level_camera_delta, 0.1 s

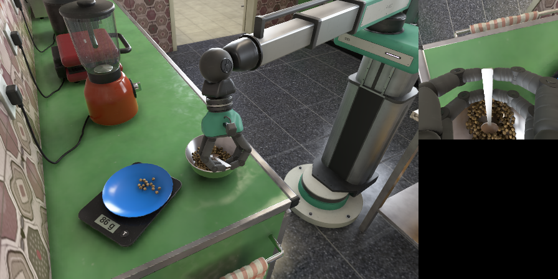R 40 506 486, 10 93 -35, -96 0 -27, 9, tips 18 -13 130, 18 12 129, -18 12 136, -18 -12 136. Camera 598, 0 65 76, 100 0 0

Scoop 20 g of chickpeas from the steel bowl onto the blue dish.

R499507503511500504491t500504497i500493496m500490495r500511495
